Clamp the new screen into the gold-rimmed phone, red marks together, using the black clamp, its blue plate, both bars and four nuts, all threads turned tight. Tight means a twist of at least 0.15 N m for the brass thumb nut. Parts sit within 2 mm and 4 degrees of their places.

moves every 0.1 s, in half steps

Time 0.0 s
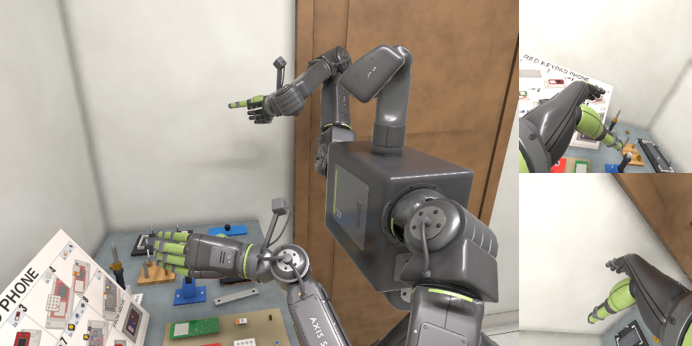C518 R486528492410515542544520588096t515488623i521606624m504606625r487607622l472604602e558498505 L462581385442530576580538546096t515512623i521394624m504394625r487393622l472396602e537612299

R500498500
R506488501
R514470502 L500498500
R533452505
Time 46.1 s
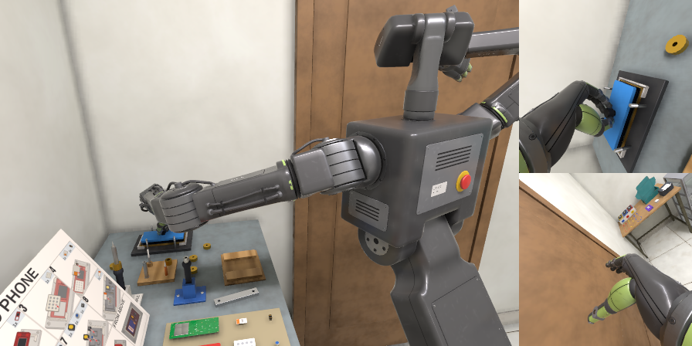C518 R645500508508515599597519489096t515488623i521606624m504606625r487607622l472604602e686491443 L412631489458589519466504406014t515469624i524438625m506440625r490457556l478459551e459568397

L501506498
L502504501
hold
Li499509497m500506498
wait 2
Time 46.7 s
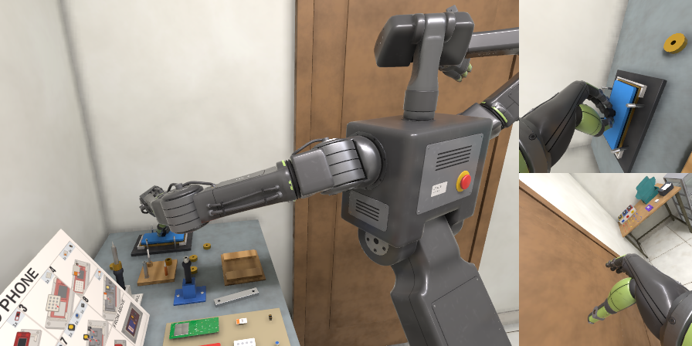C518 R646500508508515599597519489096t515488623i521606624m504606625r487607622l472604602e686491443 L412632489457588519466504406014t515469624i524438625m506440625r490457556l478459551e459569397

hold
L501496498
L501494498
hold
hold
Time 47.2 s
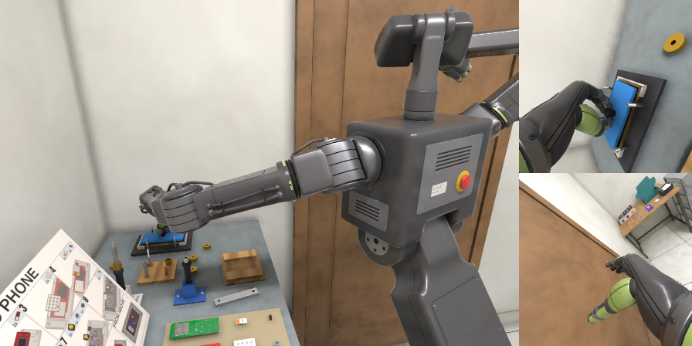C518 R646500508508515599597519489096t515488623i521606624m504606625r487607622l472604602e686491443 L412632489457588519466504406014t515469624i524438625m506440625r490457556l478459551e459569397

L500498500
hold
L503500499
hold
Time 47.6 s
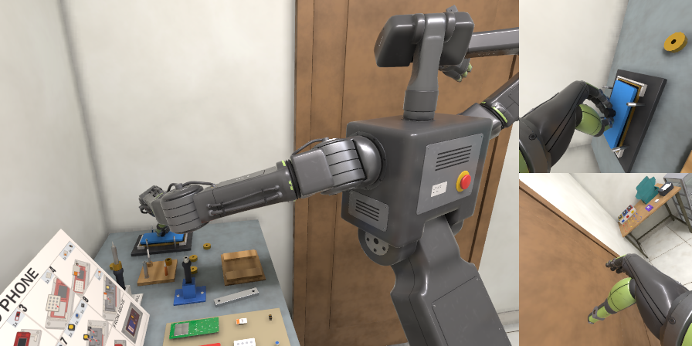C518 R646500508508515599597519489096t515488623i521606624m504606625r487607622l472604602e686491443 L411632489457588519466504406014t515469624i524438625m506440625r490457556l478459551e459569397

hold
hold
hold
L502496501500496500500
L504494502500494500500
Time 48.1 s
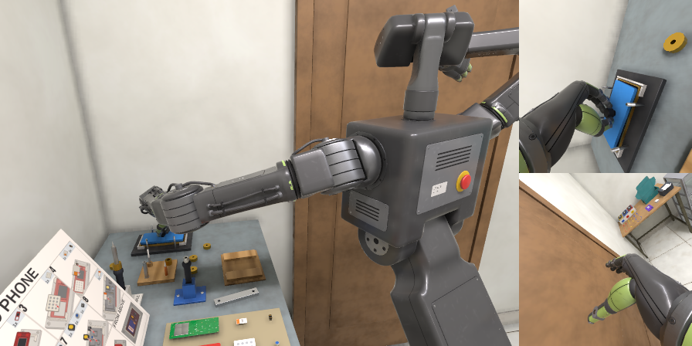C518 R646500508508515599597519489096t515488623i521606624m504606625r487607622l472604602e686491443 L411632489457589519467504406014t515469624i524439625m506440625r490457556l478459551e459569397

hold
L502496501499498502500
hold
L501498498
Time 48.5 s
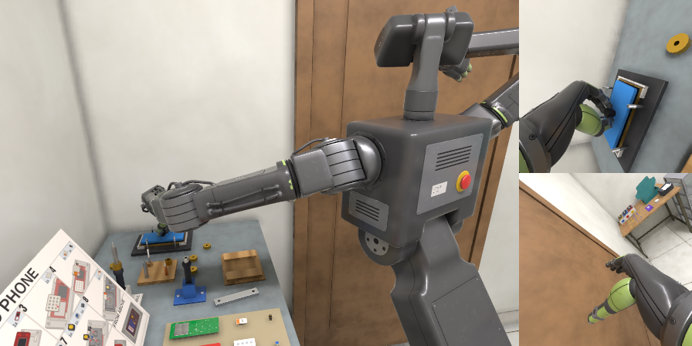C518 R646500508508515599597519489096t515488623i521606624m504606625r487607622l472604602e686491443 L412632489456588517469503405014t514469624i524439625m506440625r490457556l478459551e459568397

hold
L502498501
L502498501
hold
Lt503486496i498509497
hold
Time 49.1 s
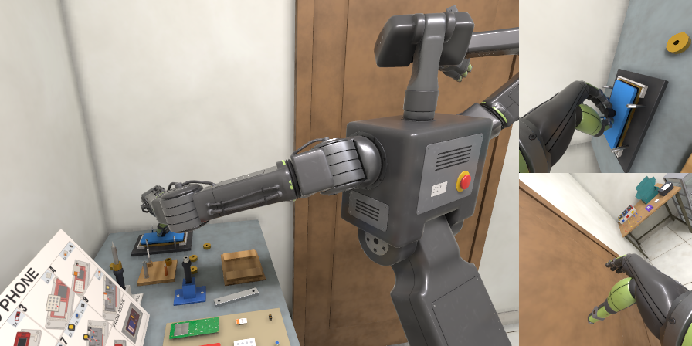C518 R646500508508515599597519489096t515488623i521606624m504606625r487607622l472604602e686491443 L411632489456588517469503405014t514469624i524439625m506440625r490457556l478459551e459568397

hold
Lt501493498i499505498m500503499
Lt499500500i501500500m500499500
Lt499502500i500498500m500498500
Lt500503500i500497500m500496500
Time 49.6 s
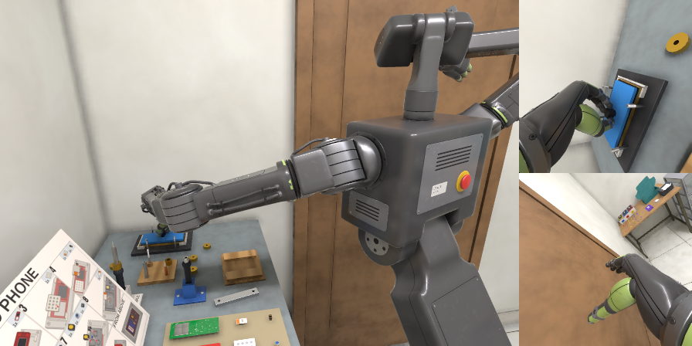C518 R646500508508515599597519489096t515488623i521606624m504606625r487607622l472604602e686491443 L411632489456588517469503405018t515470624i525437625m506438625r490457556l478459551e459568397

Lt500502500
Li500498500m500497500
Lm500497500r500501502l501502503
Li499499500m500498500r500502506l501502505
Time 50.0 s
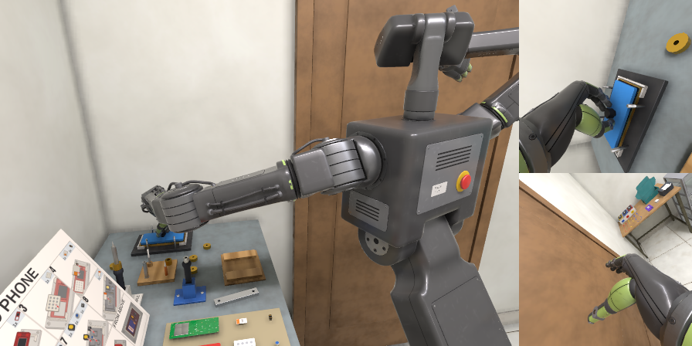C518 R646500508508515599597519489096t515488623i521606624m504606625r487607622l472604602e686491443 L411632489456588517469503405022t515472624i524435625m506435625r490457556l478459551e459568397

L502488501t500503500i499496500m500496500r500501504l500501504
L502472501r500503504
L510462493r500502504l500500502e493472481
L523466480
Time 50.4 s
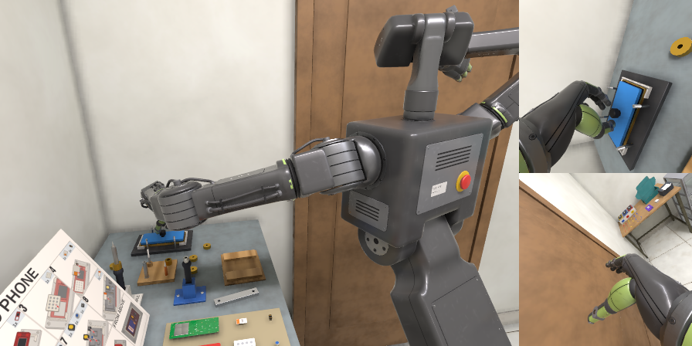C518 R645500508508515599597519489096t515488623i521606624m504606625r487607622l472604602e686491443 L412627489456588517469503405029t515475624i523431625m506431625r490461563l478461556e458565395

L543476460494512499500t500504500i500497500m500497500
L564484444483532499500r500499502l501500502
L574488435475548497500
L574490437470558497500
